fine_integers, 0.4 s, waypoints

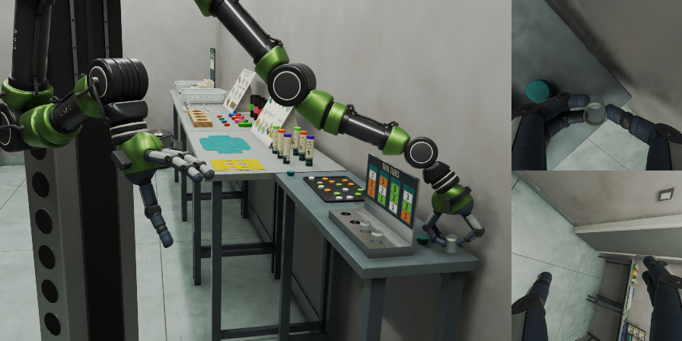R 429 -274 230, 83 -13 -54, 53 -8 84, 126, tips 0 -75 146, 12 74 147, -12 74 147. L 739 344 20, 11 11 -99, 99 -11 10, 18, tips 0 17 129, 12 -17 131, -12 -18 131. Base. Camera 894 -847 484, -49 83 -26, 86 51 3
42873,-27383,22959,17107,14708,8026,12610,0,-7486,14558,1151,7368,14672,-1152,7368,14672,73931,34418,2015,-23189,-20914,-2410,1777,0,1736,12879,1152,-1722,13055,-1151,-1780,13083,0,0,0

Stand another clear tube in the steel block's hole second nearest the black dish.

42836,-27381,22981,17101,14704,8028,12610,0,-7483,14560,1152,7361,14675,-1151,7360,14675,74638,29398,5080,-23214,-20269,-2206,317,0,1400,12727,1152,-1471,12903,-1152,-1498,12921,1,-21,-1
